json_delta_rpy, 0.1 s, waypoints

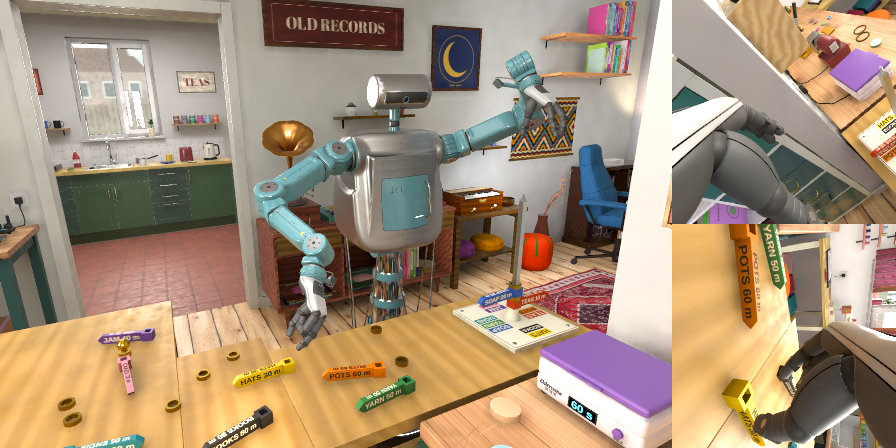R 528 -567 74, 2 -63 -78, 100 4 0, 30, tips 15 16 124, 15 78 125, 6 44 74. L 468 229 495, 0 0 -100, -100 0 0, 96, tips 15 12 123, 21 -106 124, 4 -106 125. Base. Camera 1305 -796 559, -88 39 -26, 41 91 -3

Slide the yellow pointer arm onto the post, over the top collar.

{"right": {"position": {"x": -3.7, "y": -22.6, "z": -3.9}, "rotation": {"roll": -3.1, "pitch": -0.1, "yaw": 0.1}, "grip": 0.32, "thumb": {"thumb_x": -0.2, "thumb_y": -0.3, "thumb_z": 0.0}, "index": {"index_x": -0.3, "index_y": -0.3, "index_z": 0.0}, "middle": {"middle_x": 0.0, "middle_y": 0.0, "middle_z": 0.1}}, "left": {"position": {"x": 0.1, "y": 0.2, "z": -0.1}}, "base": {"forward": 0.0, "left": 0.3, "turn_left": 0.0}}
